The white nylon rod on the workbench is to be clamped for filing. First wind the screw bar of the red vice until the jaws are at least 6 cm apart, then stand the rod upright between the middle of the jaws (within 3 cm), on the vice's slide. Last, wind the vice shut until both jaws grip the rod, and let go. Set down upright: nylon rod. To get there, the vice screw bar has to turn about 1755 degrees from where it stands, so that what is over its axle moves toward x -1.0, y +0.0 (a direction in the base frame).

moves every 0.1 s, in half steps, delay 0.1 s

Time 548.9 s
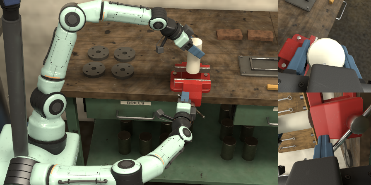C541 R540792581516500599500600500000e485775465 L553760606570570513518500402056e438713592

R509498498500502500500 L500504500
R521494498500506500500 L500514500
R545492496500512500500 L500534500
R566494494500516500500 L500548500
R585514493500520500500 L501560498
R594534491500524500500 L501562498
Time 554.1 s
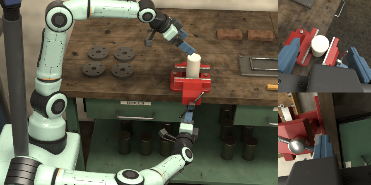C541 R542819582518500598500600500000e486793471 L542752604569571513518500402094e427707584

R462372508
R517370505500502500500
R558378500502512499500
R596406498505524497500
R623450493505530497500
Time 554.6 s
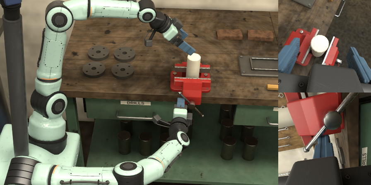C541 R537800583513502599499600498000e486777467 L542752604569571513518500402094e427707584

R629520491502532499500
R622564489502530499500 L504502501
R586604491501522498500
R543630494500512500500
R490634497500500500500
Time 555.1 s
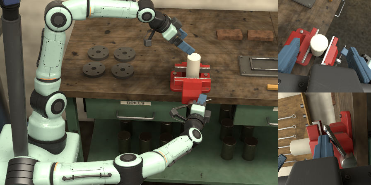C541 R560802582532499595500600501000e486786480 L542751604570571513518500402094e427707584

R445626503498488501500
R405602506496478501500
R377564509494470500500
R367494514498468499500
R373448514498468499500
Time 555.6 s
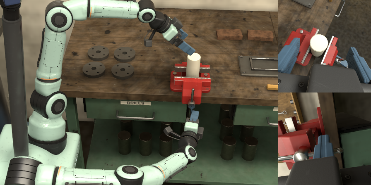C541 R547820583521500598500600500000e486794473 L542752604569571513518500402094e427707584

R403406512500476500500
R443378509
R499370504501500498500
R546376501502510499500
R585396499505520497500
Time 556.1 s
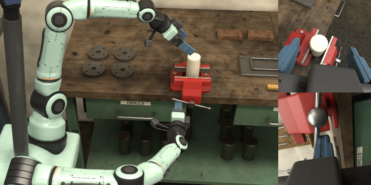C541 R534806584511502599499600498000e486782467 L542752604569571513518500402094e427707584

R616428496505528497500
R629504491501532498500
R628548489502532499500
R601594489500526500500
R563624491
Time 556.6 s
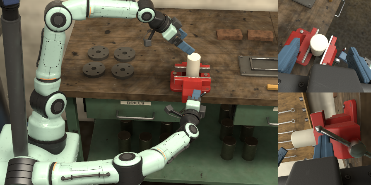C541 R556796584529500596500600500000e486782479 L542751604570571513518500402094e427707584

R509636496498504499500
R461632499498492499500
R416614503498480501500
R384584506496472501500
R368524512498468501500
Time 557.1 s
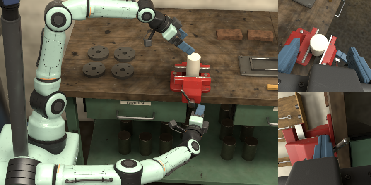C541 R555816584528499596500600501000e486794480 L542751604569571513518500402094e427707584

R370474513498468499500e505458445
R390452512498472499500
R424448510
R462462504498490499500
hold
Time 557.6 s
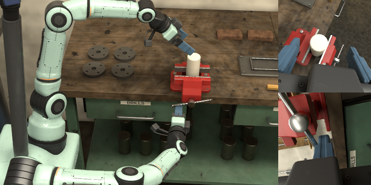C541 R534814586511500599500600500000e486789471 L542751604569571513518500402094e427707584

hold
hold
hold
R496498501
R496494501
R494488500
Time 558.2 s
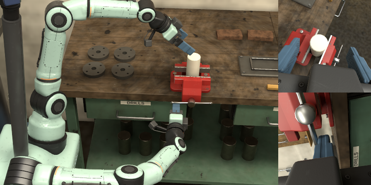C541 R532811586509501600500600499000e486786470 L542751604569571513518500402094e427707584

R494486500
R494484500502498501500
R494482500
R494480500
R494478500501498498500
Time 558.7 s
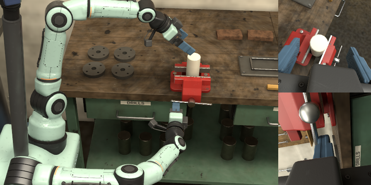C541 R532809586509501600499600499000e486784469 L542752604569571513518500402094e427707584

R496478501
R496478501
R496476501
R496474501
R496472501
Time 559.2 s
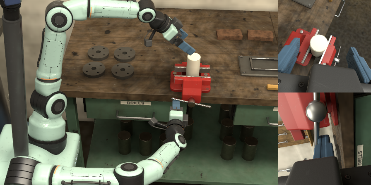C541 R532807586509502600499600498000e486782469 L542752604569571513518500402094e427707584

R498472501
R498500499500500500500
hold
hold
hold
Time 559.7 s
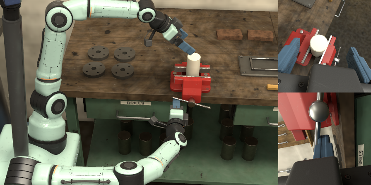C541 R532807586509503600498600497000e486781469 L542751604569571513518500402094e427707584

hold
hold
R495506495
R492512483
R489516457
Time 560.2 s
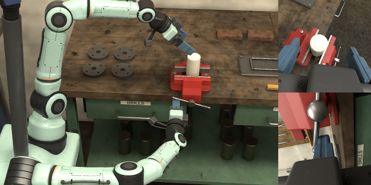C541 R531807586508502600499600498000e486782468 L542751604569571513518500402094e427707584

R491516435
R493510444
hold
hold
R501500498
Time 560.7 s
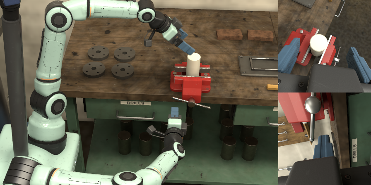C541 R530809577509502600499600498000e485782460 L542751604569571513518500402094e427707584

hold
hold
R500496485500500500540
R499492468500500500540
R495486445500500500540
R492482425500500500540
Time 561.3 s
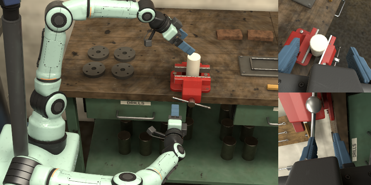C541 R530809575509502600499600498040e485782458 L542751604569571513518500402094e427707584

R493478415500500500535
R491478414
R493482429
R495488451
R498492472
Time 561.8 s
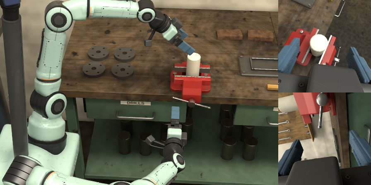C541 R528805559509502600499600498093e481776445 L542751604569571513518500402094e427707584

hold
hold
hold
hold
hold
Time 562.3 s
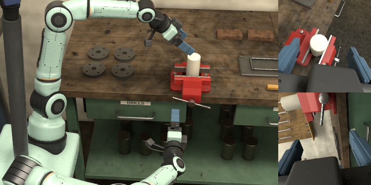C541 R528804555509502600499600498093e480774443 L542751604569571513518500402094e427707584

hold
hold
hold
hold
hold
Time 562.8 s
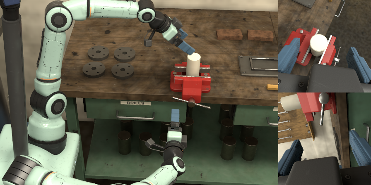C541 R528804555509502600499600498093e480775443 L542751604569571513518500402094e427707584

done
